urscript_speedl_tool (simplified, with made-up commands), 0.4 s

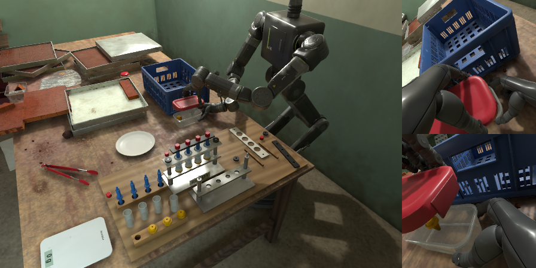R -24 861 1253, -74 50 -45, -51 0 86, 77, tips 17 5 125, 24 100 126, 6 94 125, -10 43 56, -22 41 51. L -27 739 1237, 6 100 5, 52 1 -85, 94, tips 15 6 125, 21 -103 125, 4 -102 126, -13 -102 122, -27 -98 106. Base. Camera 886, 0 62 78, 100 -1 0

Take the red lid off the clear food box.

right: speedl(in_tool([0.005, -0.002, -0.002, 0.00, 0.00, 0.00]), a=5)
right: rq_move(0)
right: set_thumb([-0.001, -0.036, 0.000])
right: set_index([0.000, 0.016, -0.006])
right: set_middle([0.000, 0.021, 0.000])
right: set_ring([0.000, -0.007, 0.020])
right: set_little([0.001, -0.004, 0.015])
left: speedl(in_tool([-0.039, 0.209, -0.108, 0.01, 0.00, -0.14]), a=5)
left: rq_move(46)
left: set_thumb([0.000, 0.000, 0.000])
left: set_index([0.000, 0.000, 0.000])
left: set_middle([0.000, 0.000, 0.000])
left: set_ring([0.000, 0.000, 0.000])
left: set_little([0.000, 0.000, 0.000])
set_base([0.000, 0.000, 0.000])
